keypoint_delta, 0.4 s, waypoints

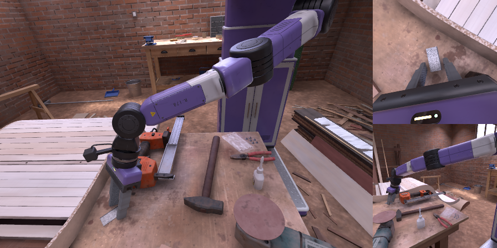R -222 450 303, -29 92 -26, -66 0 75, 43. Camera 465, -3 53 85, 100 7 0

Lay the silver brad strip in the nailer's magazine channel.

R500503499478499522517499478
